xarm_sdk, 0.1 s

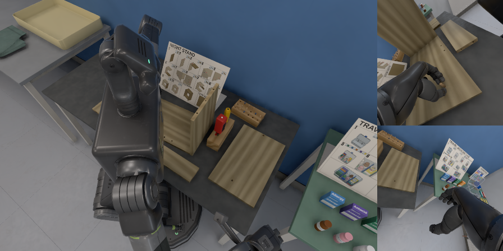R 337 -338 333, 1 0 -100, 90 43 1, 74, tips 15 2 124, 21 91 125, 4 91 125, -12 92 122, -28 94 108. L -49 373 40, 0 -8 -100, -82 57 -4, 16, tips 15 -32 124, 23 -62 125, 6 -62 126, -10 -40 66, -21 -39 59. Base. Camera 136 -400 1050, 4 56 -83, 100 -7 0
right.set_servo_cartesian([336.8, -337.7, 333.1, 179.5, 0.3, 115.7])
right.set_gripper_position(657)
right.move_thumb(14.6, 2.0, 124.2)
right.move_index(21.3, 91.3, 125.5)
right.move_middle(4.2, 90.9, 125.3)
right.move_ring(-12.5, 91.6, 121.6)
right.move_little(-27.8, 93.6, 107.7)
left.set_servo_cartesian([-49.4, 373.4, 39.7, -177.6, -3.8, -125.0])
left.set_gripper_position(140)
left.move_thumb(15.0, -31.6, 124.4)
left.move_index(23.5, -62.2, 125.1)
left.move_middle(6.5, -62.5, 125.6)
left.move_ring(-9.9, -40.4, 65.5)
left.move_little(-21.3, -39.2, 59.3)
base.move(0.0, 0.0, 0.0)

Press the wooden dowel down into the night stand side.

right.set_servo_cartesian([337.0, -337.7, 333.0, 179.5, 0.2, 115.7])
right.move_thumb(14.7, 1.5, 124.2)
right.move_index(21.5, 90.9, 125.5)
right.move_middle(4.3, 90.8, 125.1)
right.move_ring(-12.4, 91.8, 121.6)
right.move_little(-27.9, 93.7, 107.8)
left.set_servo_cartesian([-49.2, 373.1, 46.3, -178.3, -2.5, -124.9])
left.set_gripper_position(144)
left.move_thumb(15.1, -31.9, 124.4)
left.move_index(23.5, -61.7, 125.1)
left.move_middle(6.5, -62.7, 125.6)
left.move_ring(-10.0, -40.4, 65.0)
left.move_little(-21.0, -39.2, 59.3)
base.move(-0.1, 0.0, 0.0)
